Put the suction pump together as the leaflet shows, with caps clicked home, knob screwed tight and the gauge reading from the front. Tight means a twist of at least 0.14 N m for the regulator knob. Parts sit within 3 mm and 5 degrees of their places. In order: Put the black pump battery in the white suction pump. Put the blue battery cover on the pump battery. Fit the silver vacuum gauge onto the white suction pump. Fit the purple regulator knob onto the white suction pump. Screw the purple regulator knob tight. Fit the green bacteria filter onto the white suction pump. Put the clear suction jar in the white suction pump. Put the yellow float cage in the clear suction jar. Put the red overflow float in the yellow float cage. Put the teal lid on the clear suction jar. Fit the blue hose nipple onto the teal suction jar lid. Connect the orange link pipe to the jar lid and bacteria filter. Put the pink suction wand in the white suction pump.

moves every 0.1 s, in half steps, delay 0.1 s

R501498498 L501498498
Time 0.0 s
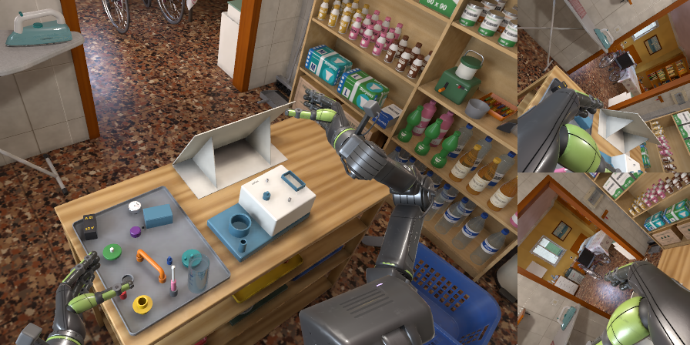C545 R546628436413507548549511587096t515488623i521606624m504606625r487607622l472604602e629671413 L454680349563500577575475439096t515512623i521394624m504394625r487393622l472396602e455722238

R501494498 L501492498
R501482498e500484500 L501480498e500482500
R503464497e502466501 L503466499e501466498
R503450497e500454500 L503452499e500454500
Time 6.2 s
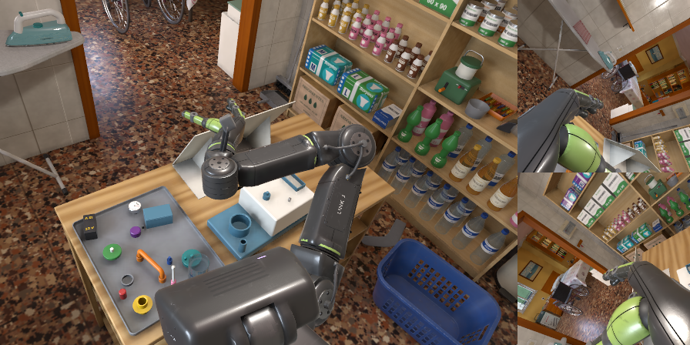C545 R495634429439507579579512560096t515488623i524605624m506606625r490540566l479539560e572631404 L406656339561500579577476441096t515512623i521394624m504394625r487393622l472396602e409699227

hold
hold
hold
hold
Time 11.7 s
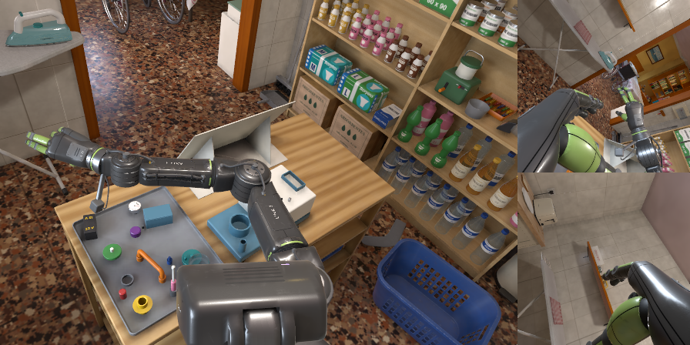C545 R401682431446555563422438487096t515488623i524605624m506606625r490540566l479539560e523675412 L404658339561500579577475441096t515512623i521394624m504394625r487393622l472396602e409699228

R521574521427550500500e470522484
R527578512434550499500e472520484
R529576506440548498500
R530574500444544497500
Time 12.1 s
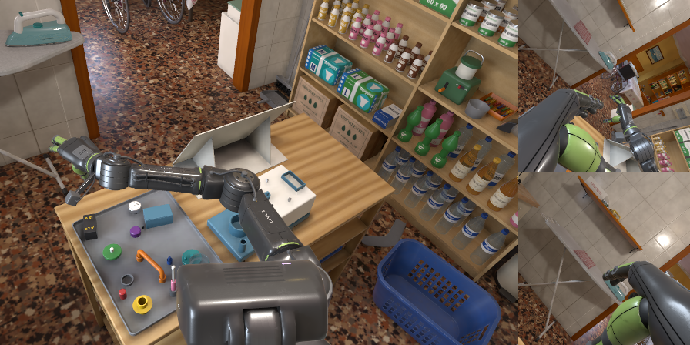C545 R405699435465584541429447547096t515488623i524605624m506606625r490540566l479539560e517680409 L404657339561500579577475441096t515512623i521394624m504394625r487393622l472396602e409699227

R531568496450542495500
R532562490456538494500
R532554488462534495500
R528546488469530494500
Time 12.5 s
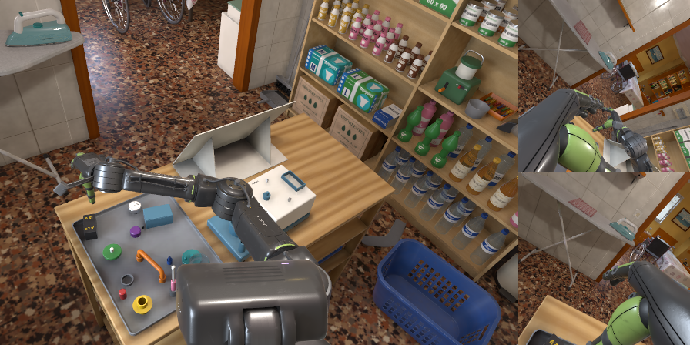C545 R412715433477596515449475582096t515488623i524605624m506606625r490540566l479539560e514686407 L404657339561500579577475441096t515512623i521394624m504394625r487393622l472396602e409699227

R524536489473524494500
R519528490479520493500
R515518492486514496500
R511512493492508497500
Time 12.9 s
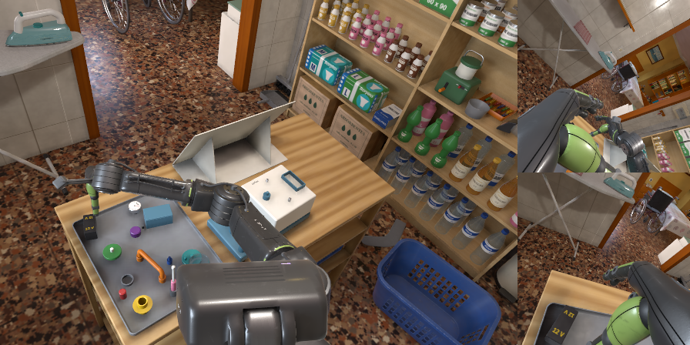C545 R417724430482598499465495594096t515488623i524605624m506606625r490540566l479539560e512689405 L404657339561500579577475441096t515512623i521394624m504394625r487393622l472396602e409699227

hold
hold
hold
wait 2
R502498500
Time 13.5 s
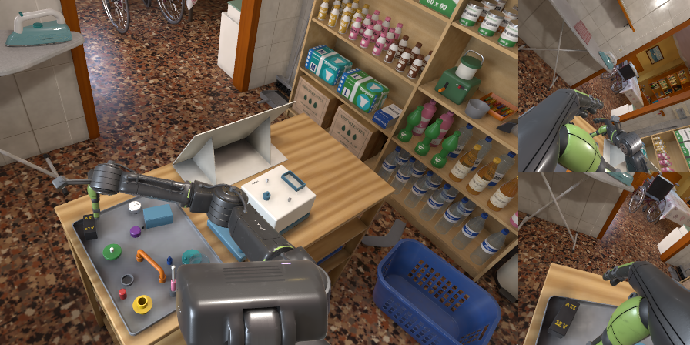C545 R418726429483599496469499595096t515488623i524605624m506606625r490540566l479539560e512690405 L404657339561500579577475441096t515512623i521394624m504394625r487393622l472396602e409699227

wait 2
R496516497t500502501i500497501m500498500
R489538492t500505501i500495501
R481564489t500518504i499488503m500491501r500500498l500500498e480520481
R478576487t500507502i500497501m500497500r501500500l501500500
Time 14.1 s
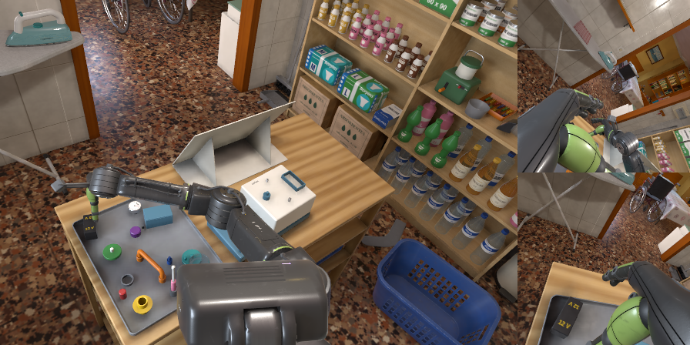C545 R416730429483599496469499595096t515490624i524603625m506605625r490540566l479539560e510692403 L404657339561500579577475441096t515512623i521394624m504394625r487393622l472396602e409699227

R483566490t500498500i500502500m500498500r500500501
R491544493l500500501
R499522496
hold
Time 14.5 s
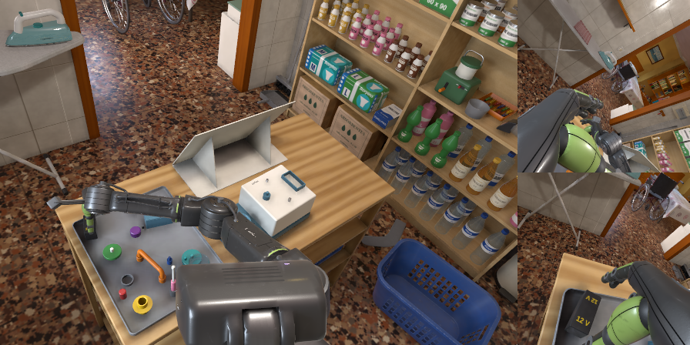C545 R412743426484599496469499595092t515494625i524601626m506601626r490540566l479539560e506696399 L404657339561499579577475441096t515512623i521394624m504394625r487393622l472396602e409699227

hold
hold
R499508506
R494520511
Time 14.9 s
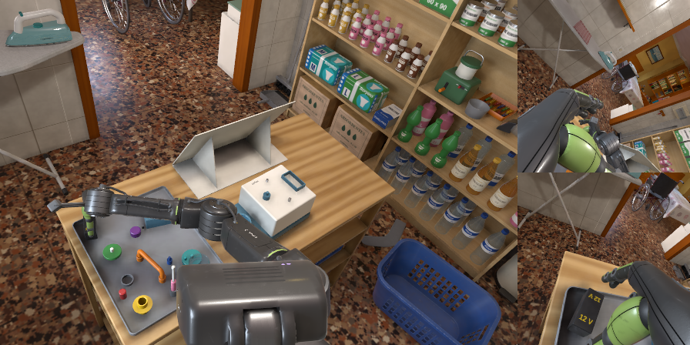C545 R412745426483599496469498595094t515492624i524602626m506601626r490540566l478539560e506697399 L404657339561500579577475441096t515512623i521394624m504394625r487393622l472396602e409699227

R492534511
R493540507
R497536504
R500526500
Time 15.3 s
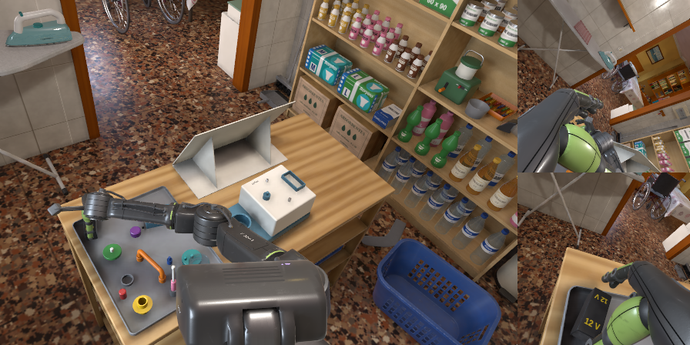C545 R410753428484599496469499595094t515492624i524602626m506601626r490540566l478539560e503699396 L404657339561500579577475441096t515512623i521394624m504394625r487393622l472396602e409699227

R502514500
hold
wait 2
Rt500505500i500498500m500496500
hold
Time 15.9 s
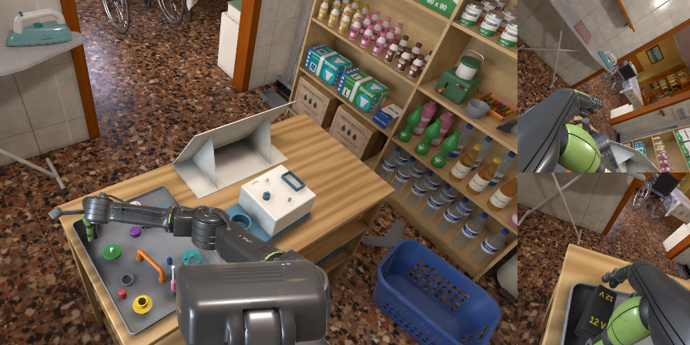C545 R409755428483599496469499595094t515492624i524602626m506601626r490540566l478539560e502700394 L404657339561500579577475441096t515512623i521394624m504394625r487393622l472396602e409699227

Ri500498500m500496500
Rt500504500i500497500m500495500
Rt500505500i500497500
Ri500497500m500495500
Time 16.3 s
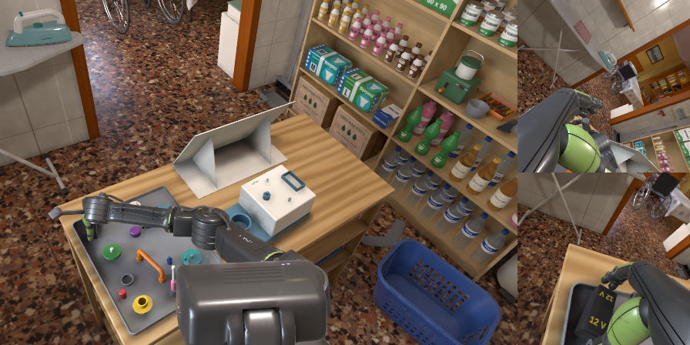C545 R409755428483599496469499595084t515498624i524598626m506596626r490540566l478539560e502700394 L404657339561500579577475441096t515512623i521394624m504394625r487393622l472396602e409699227

Rt500504500i500497500m500495500
Rt500504500m500495500
Rt500504500i500497500m500495500
Rt500504500m500495500
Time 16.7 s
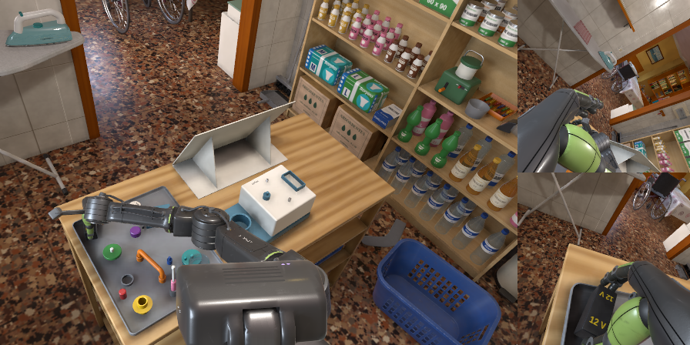C545 R409755428483599496469499595073t515503625i524594626m506590625r490540566l478539560e502700394 L404657339561500579577475441096t515512623i521394624m504394625r487393622l472396602e409699227

Rt500504500i500498500m500495500
Rt500499500i500498500m501500500
Rm500501500
Ri500498500
Ri500498500
hold
Ri500498500
Ri500498500
Ri500498500
Ri500497500
Rt500504500i500500499m500498500
Rt500513500i500496500m500494499r500500497l501500498
Rt501521499i500492500m500490498
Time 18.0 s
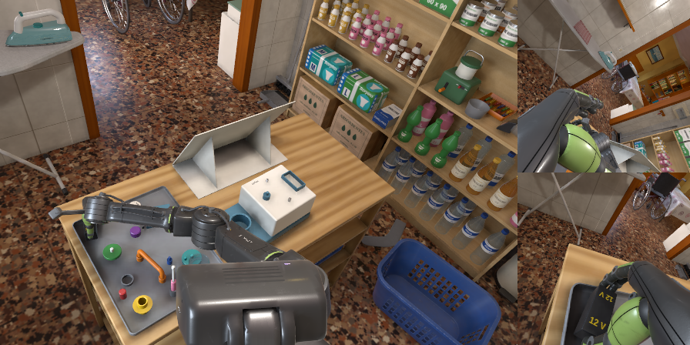C545 R409755429483599496469499595068t515505624i524588625m506588626r490540566l478539560e502700394 L404657339561500579577475441096t515512623i521394624m504394625r487393622l472396602e409699227

Rt501522498i499490500m500489498r500500497l501500497
R504494501t501522498i499488500m500488498r500500497l501500497
R504486501t501522498r500500497
R504474501r500500497l500500498
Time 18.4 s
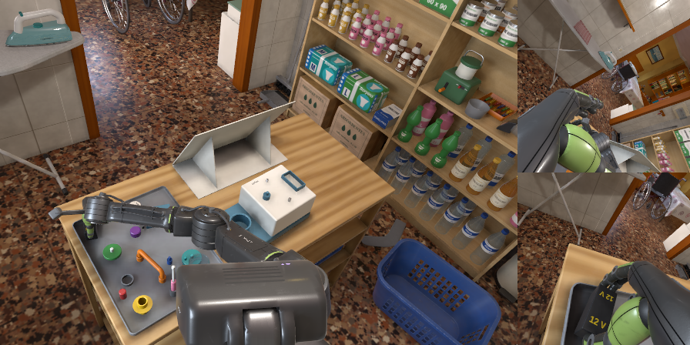C545 R409755428483599496469499595064t515508625i523587626m506587625r490540563l479539557e502700394 L404657339561500579577475441096t515512623i521394624m504394625r487393622l472396602e409699227

R502460500r500500497l500500498
R504450501
R504448501r500501497l500501498
R504462499
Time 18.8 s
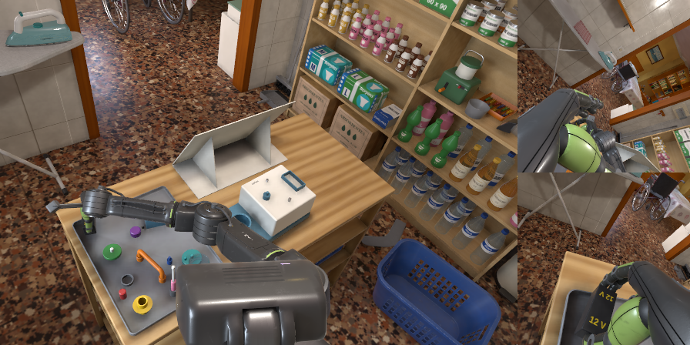C545 R410747429483599496469498595064t515507625i523587626m506587625r490540559l479539554e503698396 L404657339561500579577475441096t515512623i521394624m504394625r487393622l472396602e409699227

R502482498e496486501
Rr500501499l500501498
hold
hold
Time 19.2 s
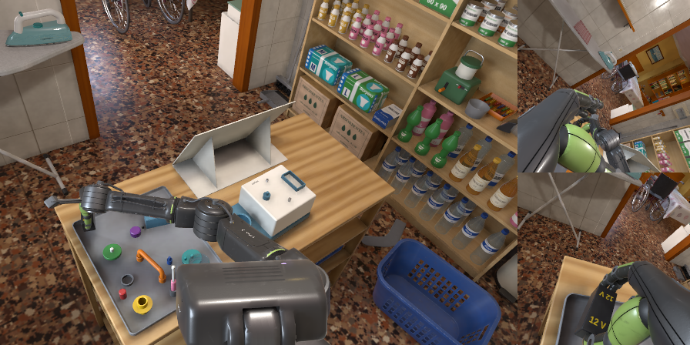C545 R409744429483599496469498595064t515507625i523587626m506587625r490541557l478541551e503695397 L404657339561500579577475441096t515512623i521394624m504394625r487393622l472396602e409699227

Rr499501499l500501500
R506492499
R518480502
R533464508504498503500
R559450514515496508500
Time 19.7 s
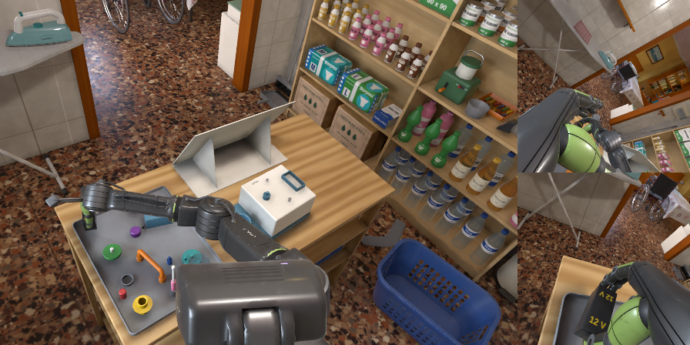C545 R411742429483599496469498595064t515507625i523587626m506587625r490542556l478542551e505695398 L404657339561499579577475441096t515512623i521394624m504394625r487393622l472396602e409699227

R580442517526496514500
R594442519530496514500
R598446519529494510500e605492542
R598450519526494503500e598482535
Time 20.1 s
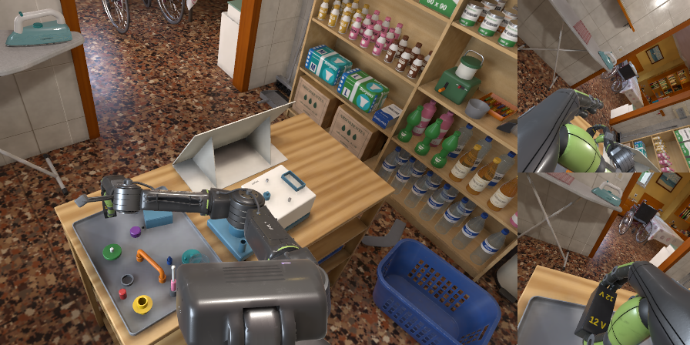C545 R428730433474596514467477592064t515507625i523587626m506587625r489542556l478542551e524696408 L405657339561500579577475441096t515512623i521394624m504394625r487393622l472396602e409699227

R596452521518496500500e593478527
R598454525513496496500e592474520
R599456527507494493500e593468514
R601458528505494493500e592464508
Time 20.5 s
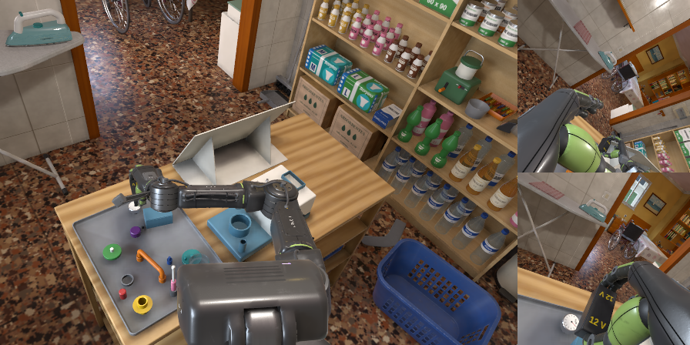C545 R448721439474593526463466587064t515507625i523587626m506587625r489542556l478542551e545691414 L404657339561500579577475441096t515512623i521394624m504394625r487393622l472396602e409699227

R601460526505496493500
R602464524505496491500
R601466526503494490500
R601468526503494490500
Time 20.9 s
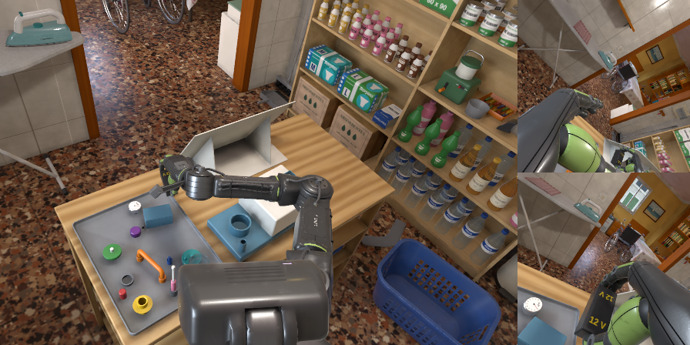C545 R470713444479593528458465584064t515507625i523587626m506587625r489542556l478542551e566684415 L405657339561500579577475441096t515512623i521394624m504394625r487393622l472396602e409699227

R601470526503496490500
R603472526505496491500
R603474526505496491500
R601476526503496490500
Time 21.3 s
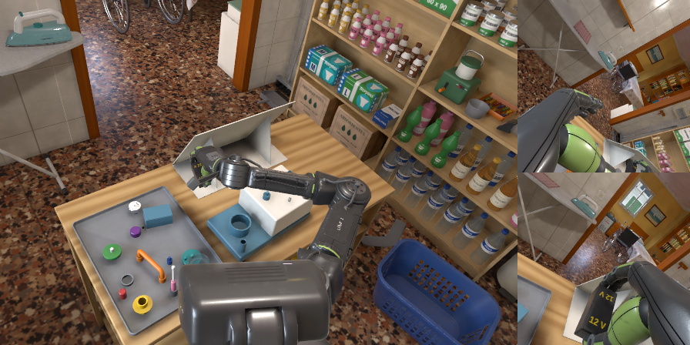C545 R492708450484594531453465581064t515507625i523587626m506587625r489542556l478542551e587676408 L405657339561500579577475441096t515512623i521394624m504394625r487393622l472396602e409699228

R601478526503494490500
R604482524504494488500
R605484526504496488500
R603488526501496490500
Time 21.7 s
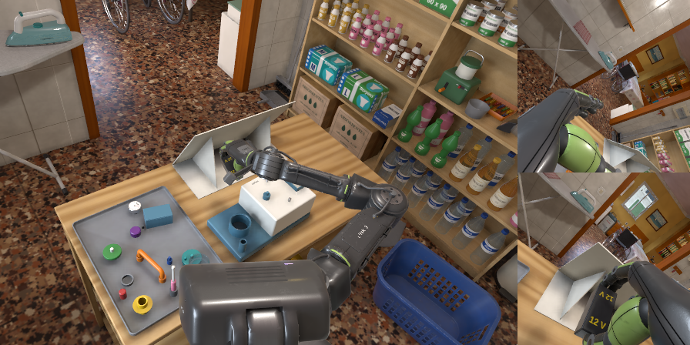C545 R515704456490594533447467578064t515507625i523587626m506587625r489542556l478542551e604668397 L405657339561500579577475441096t515512623i521394624m504394625r487393622l472396602e409699228

R603492526501496490500e548470442
R605494526497494490500e542478445
R603496528491494493500e530476454
R599502527478494497500e516480472
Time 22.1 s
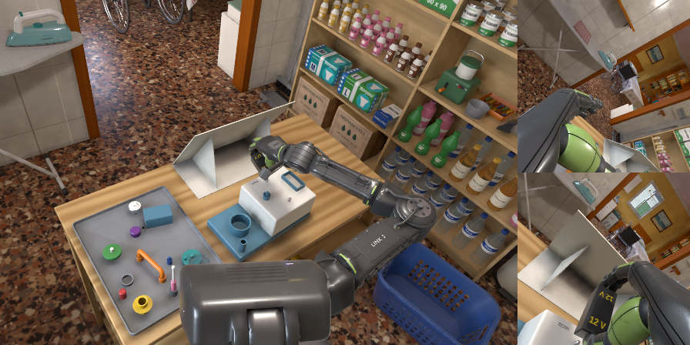C545 R537703463496595531442472576064t515507625i523587626m506587625r489542556l478542551e614661384 L405657339561500579577475441096t515512623i521394624m504394625r487393622l472396602e409699228

R593506527469494502500e508494487
R577504525465492507500
R566510521464492509500
R560516518466492512500
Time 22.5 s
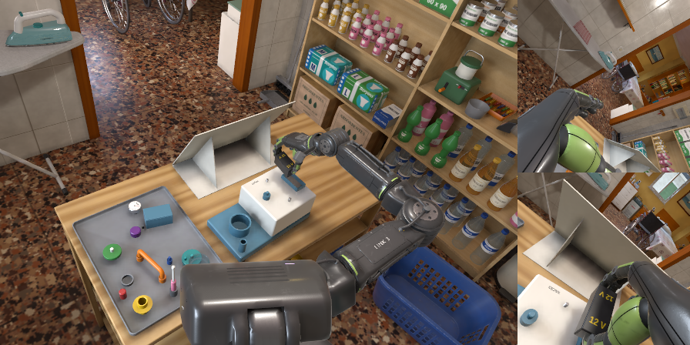C545 R556705468492599509438488578064t515507625i523587626m506587625r489542556l478542551e616660381 L405657339561500579577475441096t515512623i521394624m504394625r487393622l472396602e409699228

R554520515470494512500
R543524510481496508500
R529524506492498503500
R516514500
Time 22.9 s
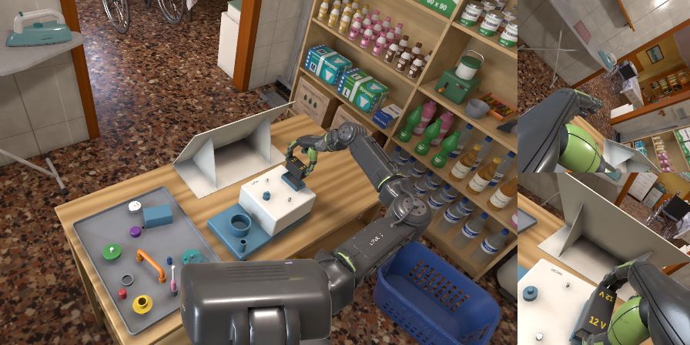C545 R566711471485598490436498577064t515507625i523587626m506587625r489542556l478542551e613664386 L405657340561500579577475441096t515512623i521394624m504394625r487393622l472396602e409699228

R504502497
hold
hold
hold
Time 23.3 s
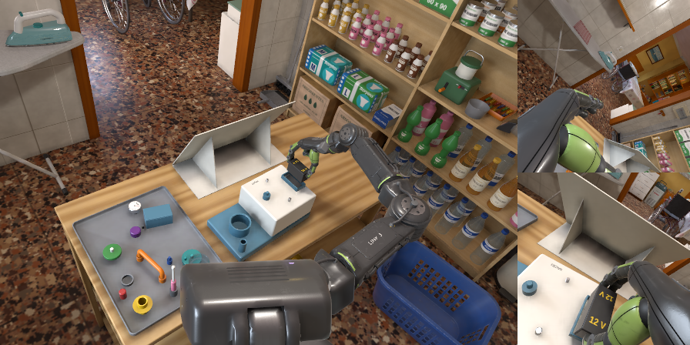C545 R567713471485598490436498577064t515507625i523587626m506587625r489542556l478542551e613664386 L405657339561500579577475441096t515512623i521394624m504394625r487393622l472396602e409699227

hold
hold
R499496496
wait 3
R500508502500498500500
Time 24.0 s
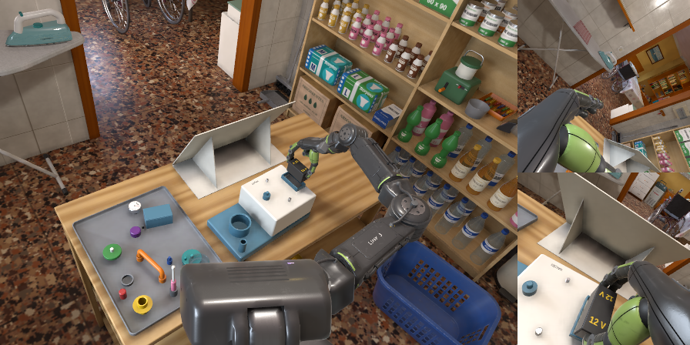C545 R567713471485598490436498577064t515507625i523587626m506587625r489542556l478542551e613664386 L405657339561500579577475441096t515512623i521394624m504394625r487393622l472396602e409699228

R497522508500494500500
R496528512500494500500
R497524510500496500500
R499512504
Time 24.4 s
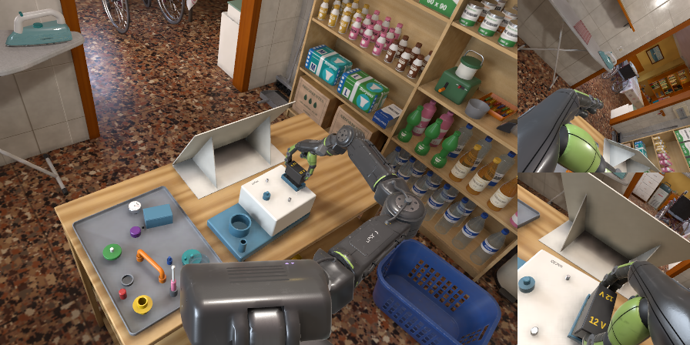C545 R567718473485598489433498575064t515507625i523587626m506587625r489542556l478542551e611665389 L405657340561500579577475441096t515512623i521394624m504394625r487393622l472396602e409699228

hold
hold
hold
R500500498
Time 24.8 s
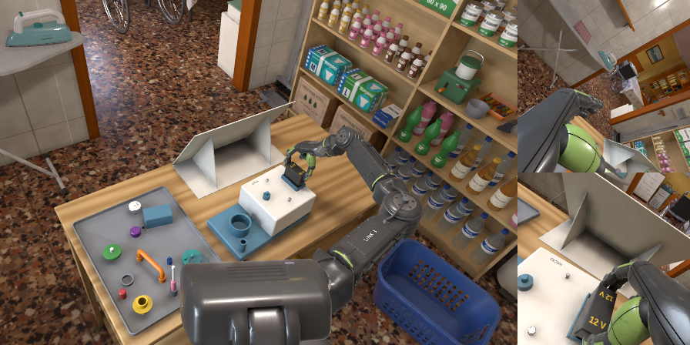C545 R567719473485598489433498574064t515507625i523587626m506587625r489542556l478542551e611666390 L405657339561500579577475441096t515512623i521394624m504394625r487393622l472396602e409699227

R500504500500500502500
R500508498
R501510496
R501510496
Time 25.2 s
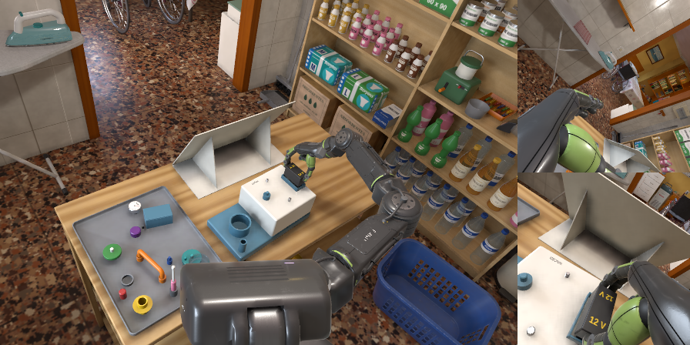C545 R567721474484598489433498574064t515507625i523587626m506587625r489542556l478542551e610666390 L405657340561500579577475441096t515512623i521394624m504394625r487393622l472396602e409699228

R501508496
R500504498
hold
hold
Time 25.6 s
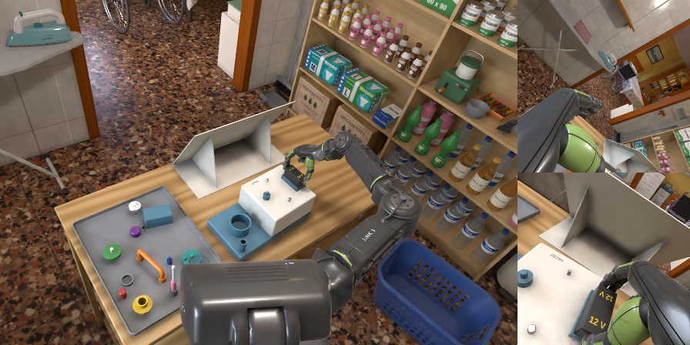C545 R567723474484598489433498574064t516507625i523587626m506587625r489542556l478542551e610666390 L405657339561500579577475441096t515512623i521394624m504394625r487393622l472396602e409699228

hold
R501500496
R501506496
R500508498
R500506498
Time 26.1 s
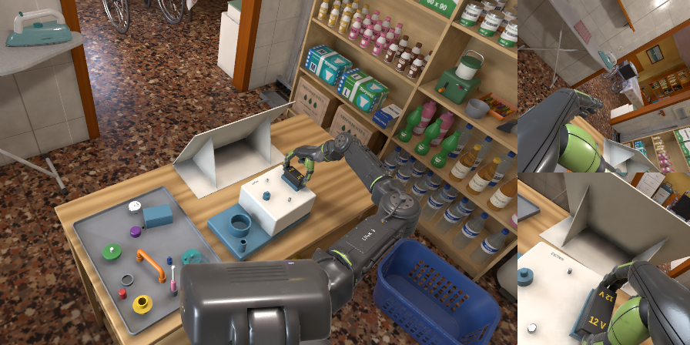C545 R567725474484598489433498574064t516507625i523587626m506587625r489542556l478542551e610666390 L405657339561500579577475441096t515512623i521394624m504394625r487393622l472396602e409699228

R500502498
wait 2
Rt499511500i500495500m500494500r500501500
Rt499500500i500500501m500499500r500500499
Rt500498500i500502500m500502500r500499500
R501500496t500496500i500504500m500504500r500499500
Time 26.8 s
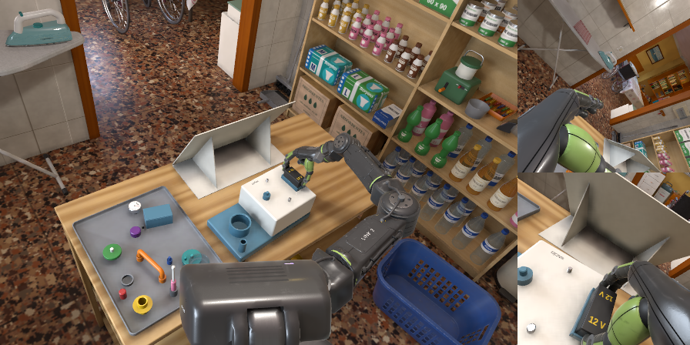C545 R567725474484598489433498574067t516506625i524588626m506587625r490542556l478542551e610667391 L405657339561500579577475441096t515512623i521394624m504394625r487393622l472396602e409699228

Rt500492500i500509500m500509500r500499502l500499501
Rt499492500i500508500r500500504l501498505
Rt499495500i500504500r500499503l500499503
Ri500500499r500499506l501499505
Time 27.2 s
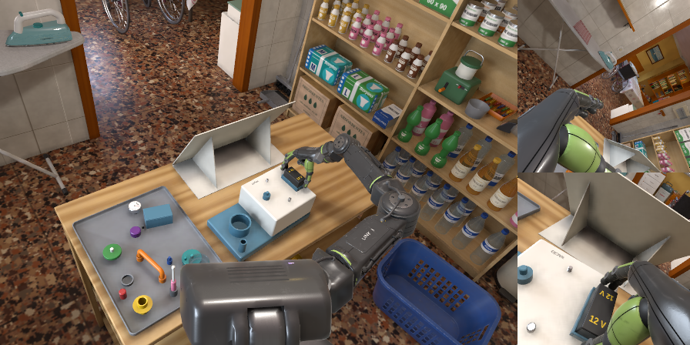C545 R567726474485598489433498574083t515497625i524597626m506596625r490541559l478540554e610667391 L405657340561500579577475441096t515512623i521394624m504394625r487393622l472396602e409699228

R498488498l501499504
R500474498r500500504
R500462498r500500502l501499502
R501450496r500500502
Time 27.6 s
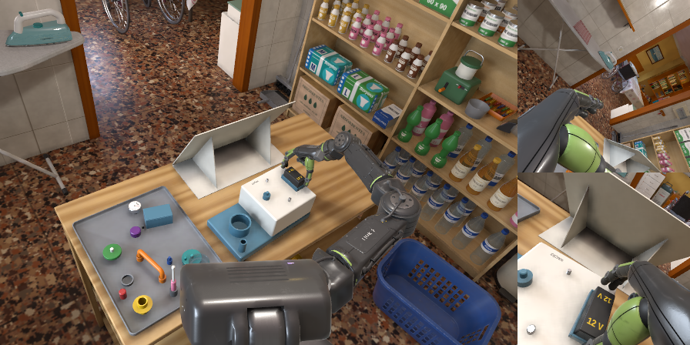C545 R567723474485598489433498574084t515497625i524596625m506597625r490540564l479539558e610666390 L405657340561500579577475441096t515512623i521394624m504394625r487393622l472396602e409699228

R501450496l500500501
R501458496
R500472498
R500486498
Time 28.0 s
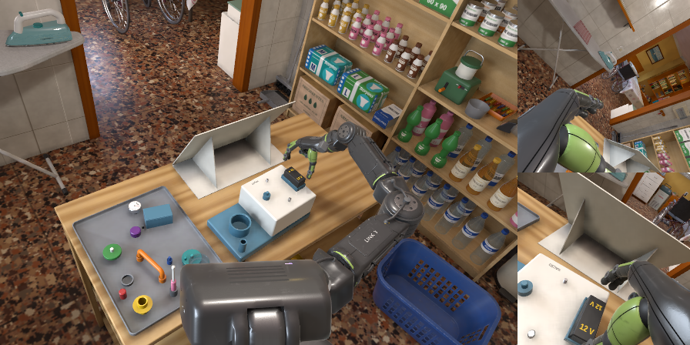C545 R567714474485598489433498574084t515497625i524596625m506597625r490540566l479539559e610665390 L405657339561500579577475441096t515512623i521394624m504394625r487393622l472396602e409699228

hold
hold
B499497500
B498488500
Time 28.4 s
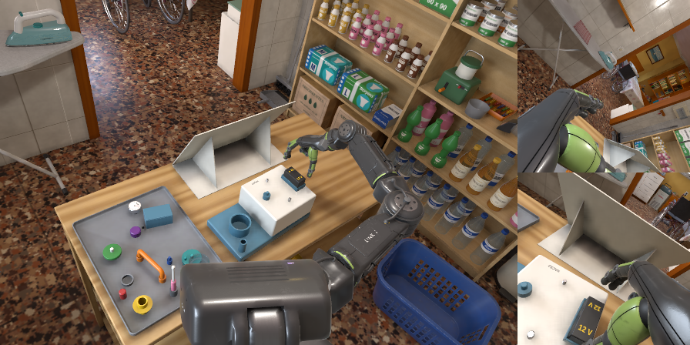C545 R567713474484598489433498574084t515497625i524596625m506597625r490540566l479539560e610665390 L405657340561500579577475441096t515512623i521394624m504394625r487393622l472396602e409699228

B495475500
B492463500
B490454500
B489449500
